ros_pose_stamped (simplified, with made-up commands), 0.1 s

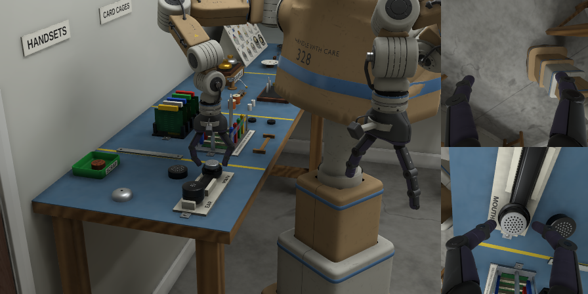R 301 -208 59, 0 0 -100, 77 -63 0, 57, tips 0 -37 146, 0 37 146. L 361 435 266, 0 0 -100, 0 -100 0, 126, tips 0 75 146, 0 -74 147. Base. Camera 1124 1047 754, -52 -76 -40, -82 57 -2
right_pose: {position: {x: 0.3012, y: -0.2085, z: 0.0586}, orientation: {x: -0.903, y: -0.429, z: 0.001, w: 0.001}}
right_gripper: {position: 0.0571}
right_thumb: {thumb_x: 0.0000, thumb_y: -0.0372, thumb_z: 0.1457}
right_index: {index_x: 0.0000, index_y: 0.0366, index_z: 0.1463}
left_pose: {position: {x: 0.3606, y: 0.4349, z: 0.2661}, orientation: {x: 1.000, y: 0.000, z: -0.001, w: 0.001}}
left_gripper: {position: 0.1261}
left_thumb: {thumb_x: 0.0000, thumb_y: 0.0745, thumb_z: 0.1460}
left_index: {index_x: 0.0000, index_y: -0.0741, index_z: 0.1465}
base: {forward: 0.0000, left: 0.0000, turn_left: 0.000}

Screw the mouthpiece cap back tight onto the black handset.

right_pose: {position: {x: 0.3012, y: -0.2095, z: 0.0625}, orientation: {x: -0.905, y: -0.425, z: 0.002, w: 0.001}}
right_thumb: {thumb_x: 0.0000, thumb_y: -0.0376, thumb_z: 0.1457}
right_index: {index_x: 0.0000, index_y: 0.0367, index_z: 0.1462}
left_pose: {position: {x: 0.3604, y: 0.4349, z: 0.2661}, orientation: {x: 1.000, y: 0.000, z: 0.000, w: 0.000}}
